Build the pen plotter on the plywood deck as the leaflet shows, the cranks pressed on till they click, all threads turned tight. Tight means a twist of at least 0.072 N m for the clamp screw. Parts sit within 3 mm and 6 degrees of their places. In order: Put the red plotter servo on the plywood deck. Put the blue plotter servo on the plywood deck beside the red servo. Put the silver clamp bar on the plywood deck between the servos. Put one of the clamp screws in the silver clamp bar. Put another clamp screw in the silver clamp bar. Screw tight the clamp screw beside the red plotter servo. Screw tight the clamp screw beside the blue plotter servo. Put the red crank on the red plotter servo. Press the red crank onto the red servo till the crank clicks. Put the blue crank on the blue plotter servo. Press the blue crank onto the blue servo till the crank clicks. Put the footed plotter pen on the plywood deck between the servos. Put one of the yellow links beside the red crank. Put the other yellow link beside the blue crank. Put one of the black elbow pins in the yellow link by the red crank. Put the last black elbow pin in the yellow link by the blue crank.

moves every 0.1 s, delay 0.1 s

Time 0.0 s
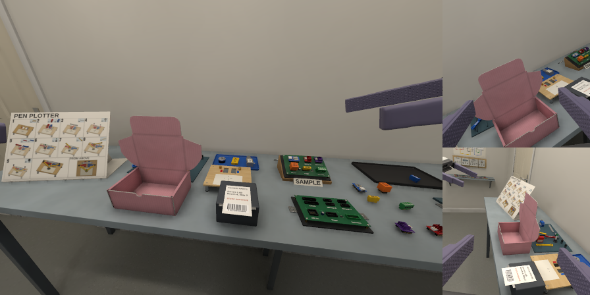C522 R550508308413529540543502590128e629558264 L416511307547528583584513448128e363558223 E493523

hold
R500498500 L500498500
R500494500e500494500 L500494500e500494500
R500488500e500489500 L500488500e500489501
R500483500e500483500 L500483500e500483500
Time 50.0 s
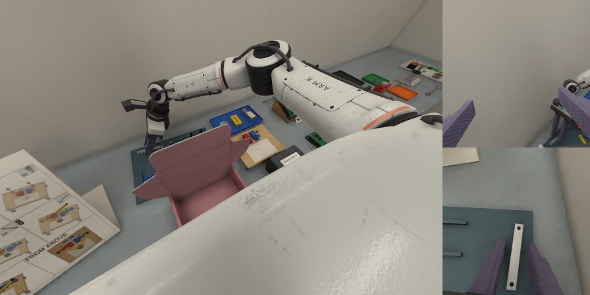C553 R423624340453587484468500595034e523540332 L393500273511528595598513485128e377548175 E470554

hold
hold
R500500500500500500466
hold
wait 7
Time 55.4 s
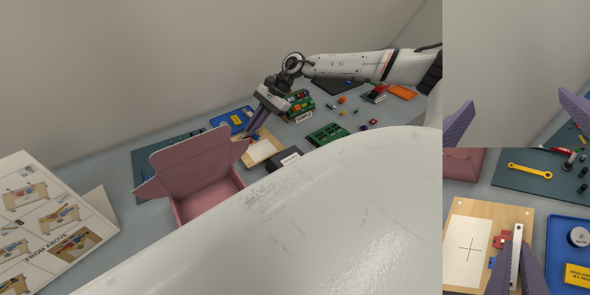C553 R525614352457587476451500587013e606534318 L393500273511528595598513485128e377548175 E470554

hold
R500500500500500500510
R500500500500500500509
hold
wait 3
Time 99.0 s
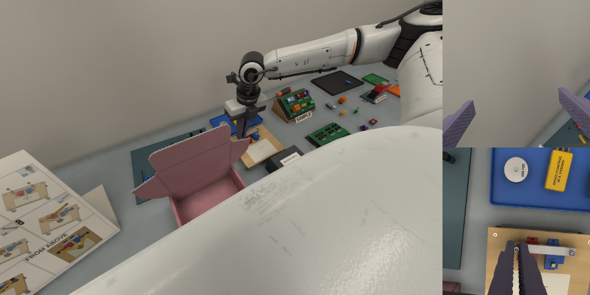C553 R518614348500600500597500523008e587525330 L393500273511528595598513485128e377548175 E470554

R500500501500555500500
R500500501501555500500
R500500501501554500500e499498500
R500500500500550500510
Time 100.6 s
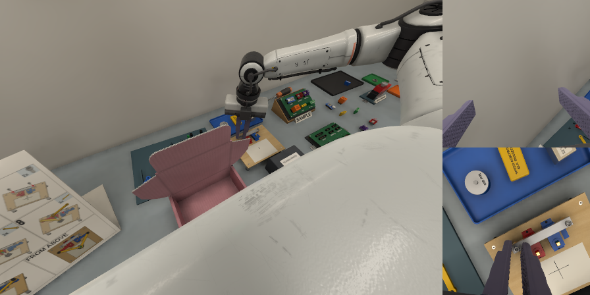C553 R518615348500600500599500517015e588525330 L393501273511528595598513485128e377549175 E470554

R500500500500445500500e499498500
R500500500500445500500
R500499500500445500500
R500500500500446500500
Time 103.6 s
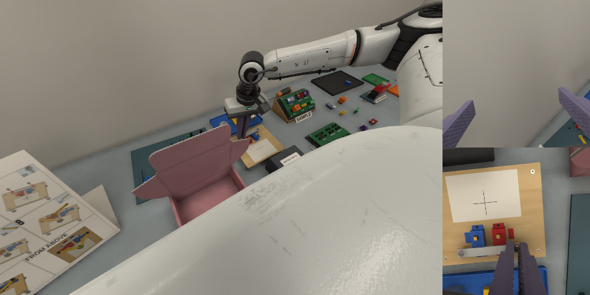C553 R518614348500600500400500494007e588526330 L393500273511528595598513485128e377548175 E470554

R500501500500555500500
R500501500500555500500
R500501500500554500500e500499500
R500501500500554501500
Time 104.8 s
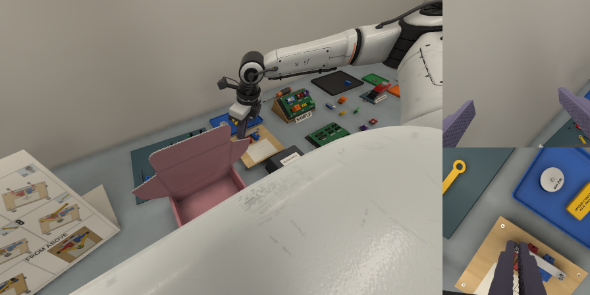C553 R518614348500600500580500560007e588525330 L393500273511528595598513485128e377548175 E470554

R499501500500554500500e497498501
R499501501500555500500
R500501501500555500500
R500501501500554501500
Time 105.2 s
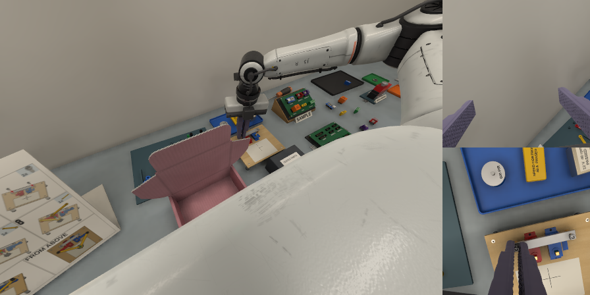C553 R518614348500600500598500482007e587525330 L393500273511528595598513485128e377548175 E470554

R500501501500554500500e500498500
R500501501500555500500
R500501501501543500510
R500501500501521500508
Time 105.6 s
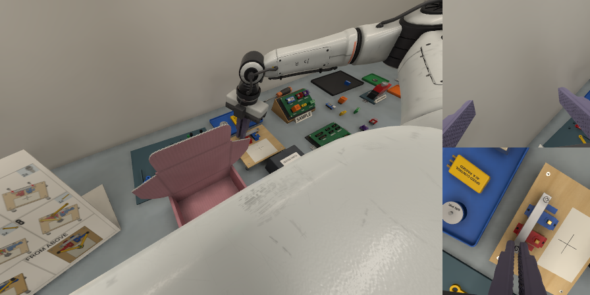C553 R518614348500600500568500426007e588525330 L393500273511528595598513485128e377548175 E470554

R500501500500505500500
hold
R500500501500487500500
R500500500500466500500e499498500
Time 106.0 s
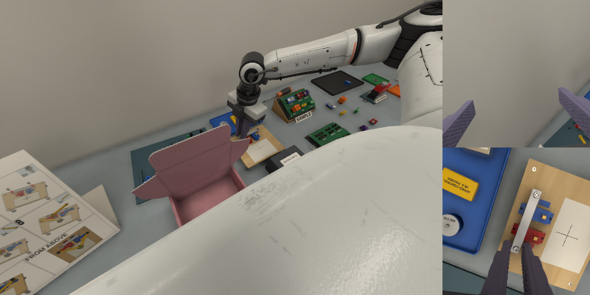C553 R518615348500600500570500428015e588525330 L393500273511528595598513485128e377548175 E470554

R500500500500451500500
R499500500500446500500
R500500500500445500500
R500500500500445500500e500499500
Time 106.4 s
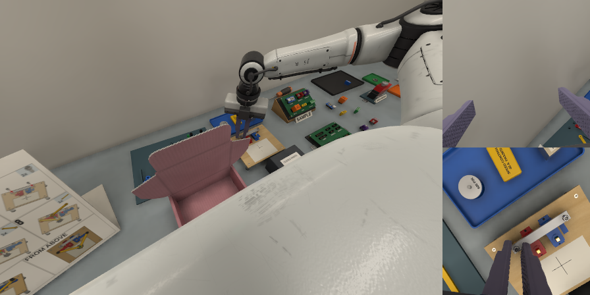C553 R518614348500600500600500507015e588525330 L393500273511528595598513485128e377548175 E470554

R500500500500445500500
R500500500500446500500
R500500500500446500500
R500500500500445500500e500499500
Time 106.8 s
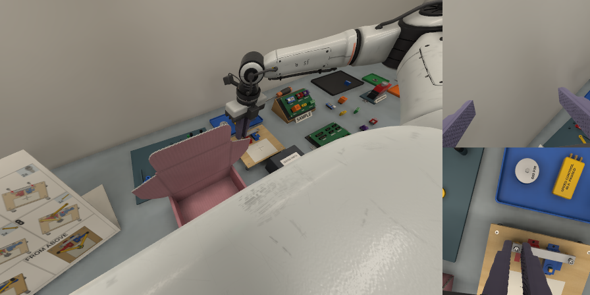C553 R518615348500600500570500571015e588526330 L393500273511528595598513485128e377548175 E470554

R500500500500445500500
R500500500500446500500
R500500500500446500500e499498500
R500500500500445500500
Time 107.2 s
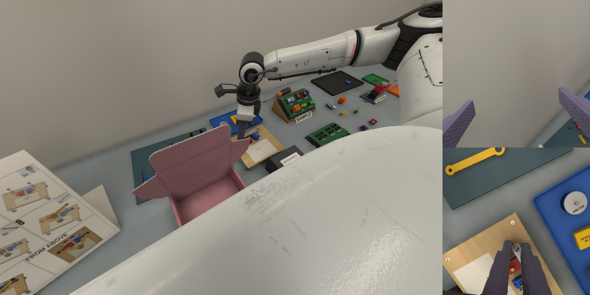C553 R518615348500600500496500600015e588525330 L393500273511528595598513485128e377548175 E470554

R500500500500445500500
R500500500500446500500
R500500500500446500500
R500500500500445499500e498499501
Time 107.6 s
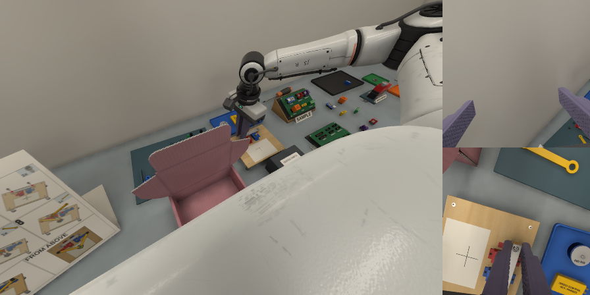C553 R518614348500600500424500566015e588526330 L393500273511528595598513485128e377548175 E470554

R501500500500445499500
R500500501500446500500
R500501500500446500500e499498500
R500500500500445500500
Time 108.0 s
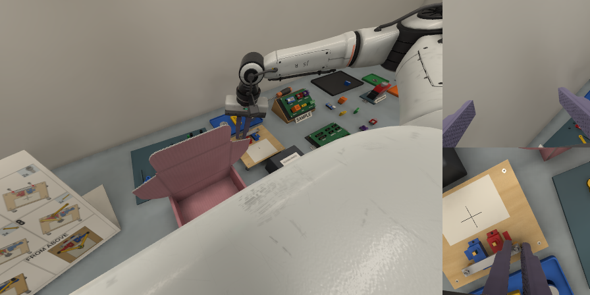C553 R518615348500600500402500479015e588526330 L393500273511528595598513485128e377548175 E470554

R500500500500457500500
R500500500500480500500
R500500500500495500500
hold
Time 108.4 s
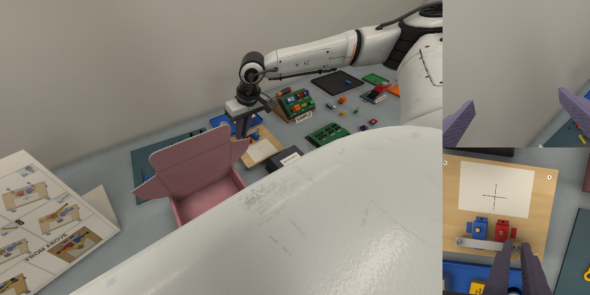C553 R518615348500600500412500452015e588526330 L393500273511528595598513485128e377548175 E470554

hold
R500500500500500500485
hold
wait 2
R500500500
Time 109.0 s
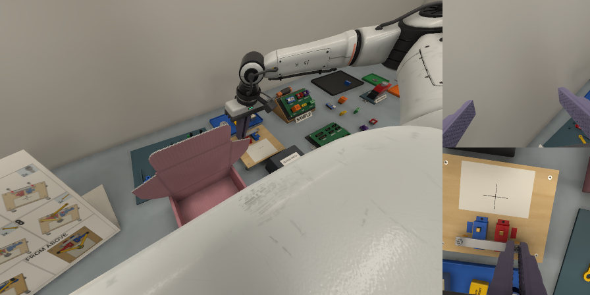C553 R518615348500600500412500452007e588526330 L393500273511528595598513485128e377548175 E470554

hold
R500500500500513500500
R500500500500534500500
R500501500500549500500
R500501500500554500500e500498500
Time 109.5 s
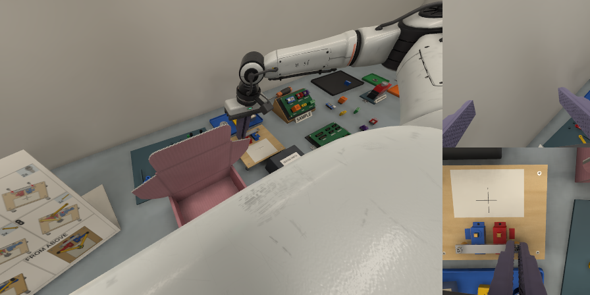C553 R518615348500600500400500494008e588526330 L393500273511528595598513485128e377548175 E470554

R500501500500555500500
R500502500500554500500
R500502500500554500500e500499500
R500502500500555501500
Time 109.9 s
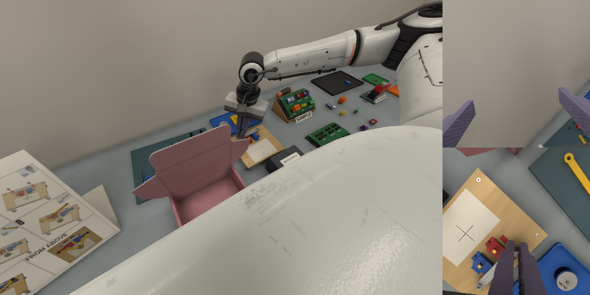C553 R518615348500600500427500568007e587525330 L393500273511528595598513485128e377548175 E470554

R500502500500555501500
R500502500500554500500
R500502500500554500500e497497501
R500502500500555500500
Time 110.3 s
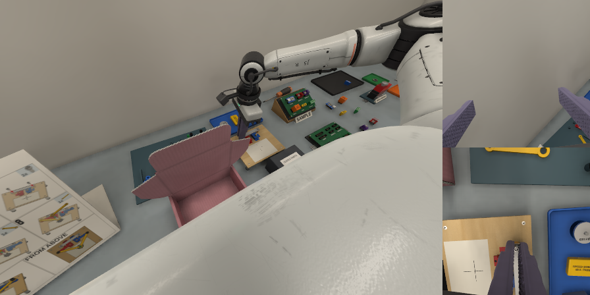C553 R518615348500600500490500599008e587525330 L393500273511528595598513485128e377548175 E470554

R500502500500555500500
R500502500500555501500
R500502500500555501500
R500502500500555500500e497498501
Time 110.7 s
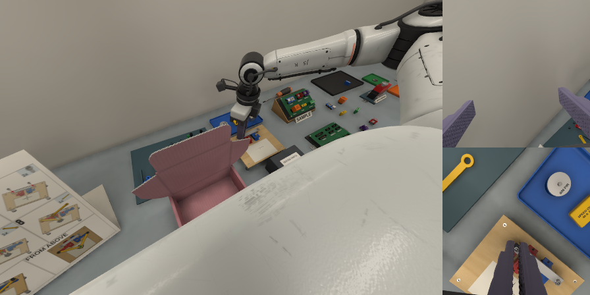C553 R518615348500600500573500568008e588526330 L393500273511528595598513485128e377548175 E470554

R500502500500555500500
R500502500500555500500
R500502500500555500500
R500502500500555500500e500499500
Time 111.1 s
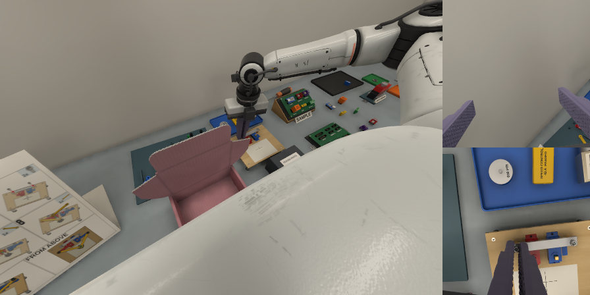C553 R518615348500600500600500503008e587526330 L393501273511528595598513485128e377549175 E470554

R500502500500555500500
R500502500500555500500
R500502500500542500500e500498500
R500502500500521500500
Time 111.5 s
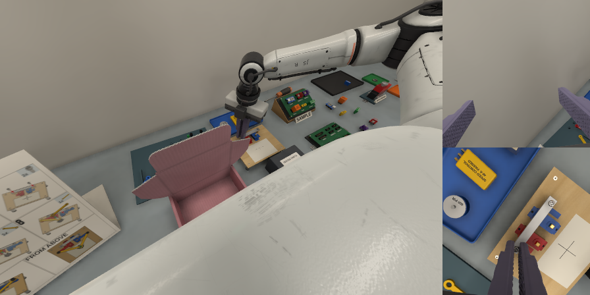C553 R518615348500600500572500430008e587525330 L393500273511528595598513485128e377548175 E470554

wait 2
R500501500
R500500500500500500510
R500499500500499500507
hold
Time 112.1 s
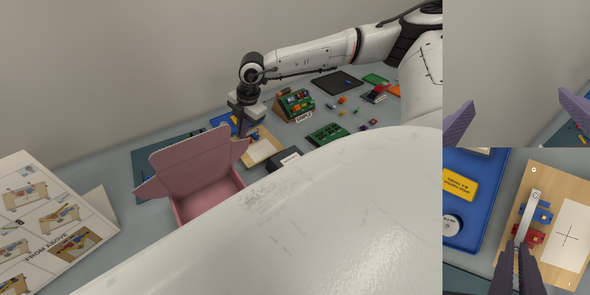C553 R518615348500600500564500423008e587525330 L393500273511528595598513485128e377548175 E470554

hold
hold
R499500500
R499500500500499500500
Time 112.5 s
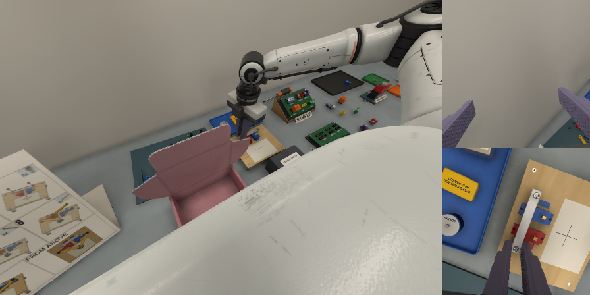C553 R518614348500600500565500424015e587524330 L393500273511528595598513485128e377548175 E470554

R500494500500492500500
R501489500500481500500
R503489501500467500500
R505492503500456500503
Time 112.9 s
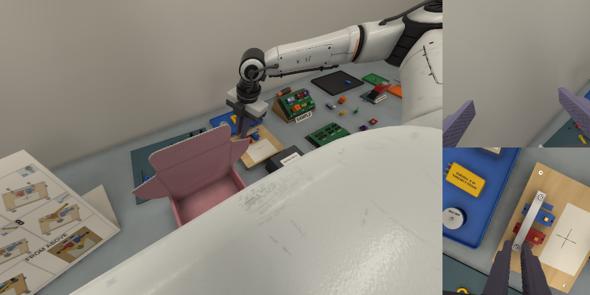C553 R519611348500600500583500445015e588524329 L393500273511528595598513485128e377548175 E470554

R506494504500451500500e505498497
R508496504500449500504
R508497505500449500500
R509498505500449499500
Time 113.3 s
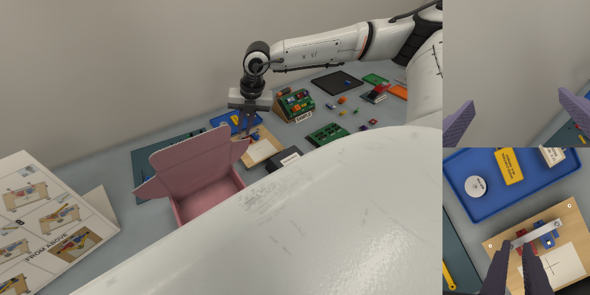C553 R521609350500600500600500507019e591524328 L393501273511528595598513485128e377548175 E470554

R510498505500449499500
R510499505500450500503e506500496
R509499505500450500500e506499496
R508499505500449500500e505502497
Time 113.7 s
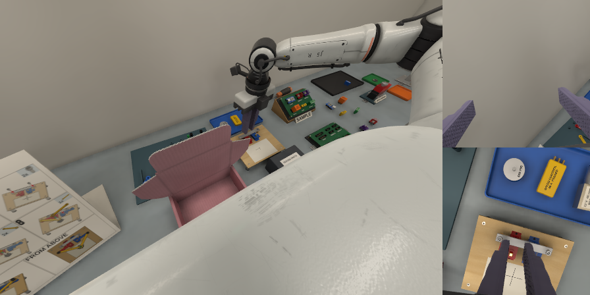C553 R525608352500600500568500574022e594525326 L393500273511528595598513485128e377548175 E470554

R508500505500449500500e505502497
R508501504500449500500e504500497
R508501504500449500500
R508500504500449499500
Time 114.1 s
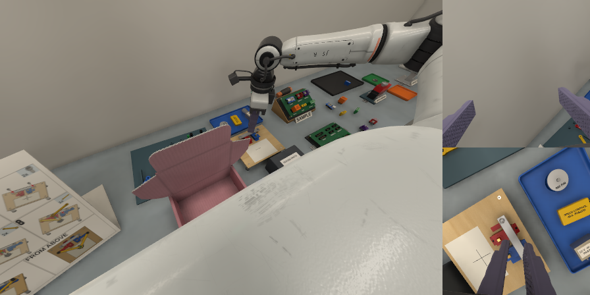C553 R529608354500600500498500600022e597525325 L393500273511528595598513485128e377548175 E470554

R508501504500450499500
R507502505500450500500
R507502505500449500500
R508502504500449500500e504500497
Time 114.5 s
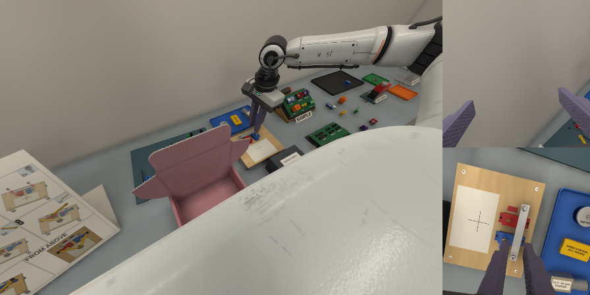C553 R532609356500600500423500564022e599527323 L393500273511528595598513485128e377548175 E470554

R508503504500449499500e503500498
R507503504500450500500e503502498
R507504504500455500500e504501497
R506503503500463500500
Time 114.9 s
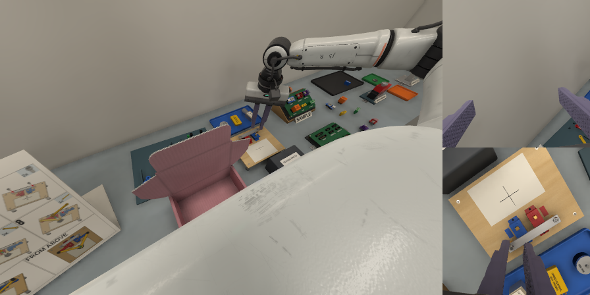C553 R535610358500600500400500504022e600528322 L393500273511528595598513485128e377548175 E470554

R503501502500478499500
R501500500500492499500
hold
R500500500
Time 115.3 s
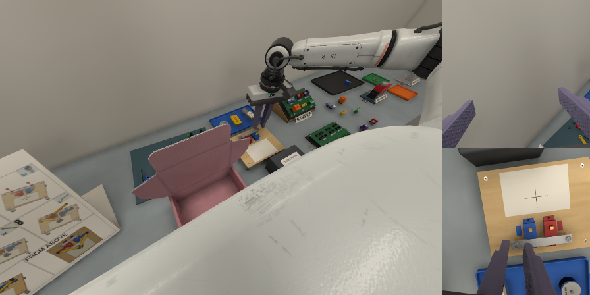C553 R537610358500600500403500477022e600527322 L393500273511528595598513485128e377548175 E470554

hold
R500504500
R500507500
R500507500
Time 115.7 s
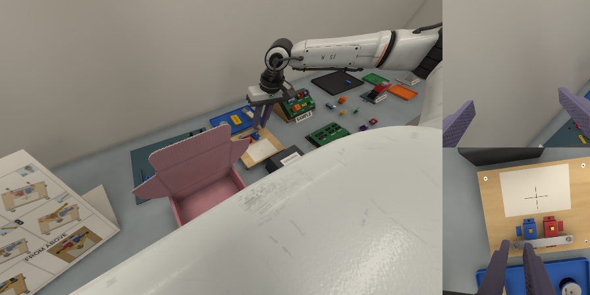C553 R537612358500600500403500477022e600528322 L393500273511528595598513485128e377548175 E470554

R500506500
R500504500
hold
hold
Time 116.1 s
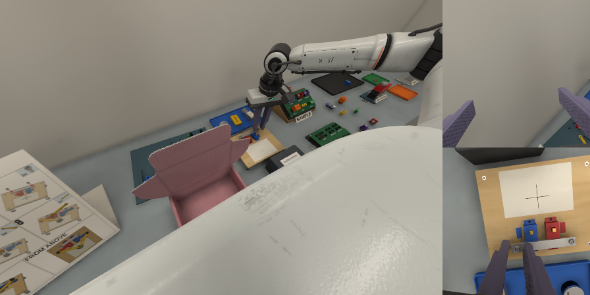C553 R537614358500600500403500477022e600528323 L393500273511528595598513485128e377548175 E470554

R500500500500500500478
hold
hold
hold
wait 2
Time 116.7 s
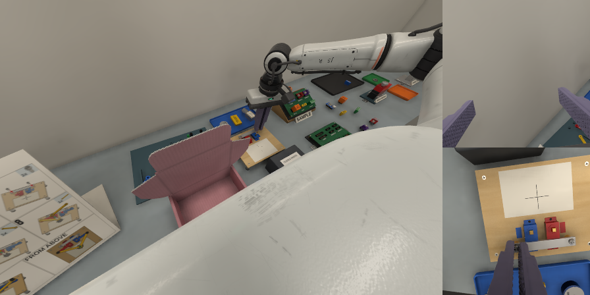C553 R537614358500600500403500477008e600528323 L393500273511528595598513485128e377548175 E470554

R500500500500512501500
R500500500500534501500
R500500500500549500500
R500500500500554500500e500498500
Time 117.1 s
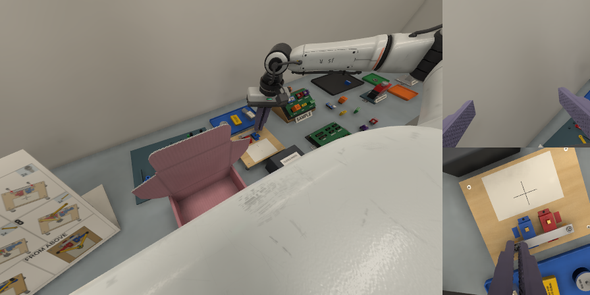C553 R537614358500600500404500530008e600529322 L393500273511528595598513485128e377548175 E470554

R500500500500554500500
R500500500500554500500
R500500500500555500500
R499500500500555500500e500498500
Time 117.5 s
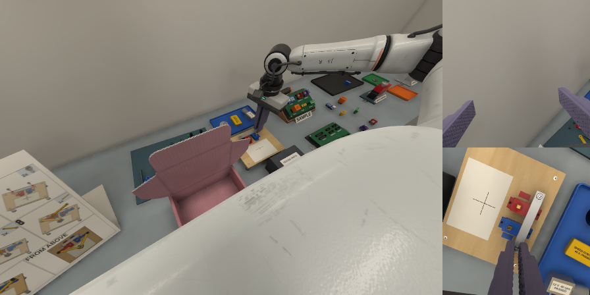C553 R537614358500600500457500590008e600529323 L393500273511528595598513485128e377548175 E470554

R499500500501555500500
R499500500501554500500
R500500500500554501500
R500500500500555501500e501498499
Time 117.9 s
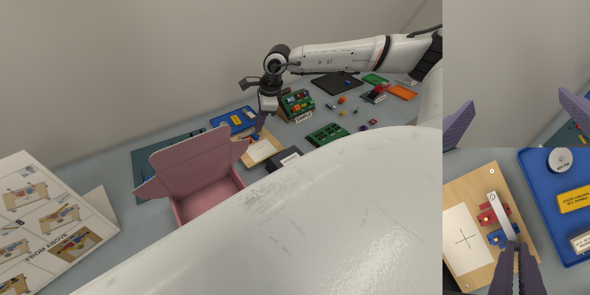C553 R537614358500600500536500593008e600529322 L393501273511528595598513485128e377549175 E470554

R500500500500555500500
R500500500500554500500
R500500500501554500500
R500500500501555500500
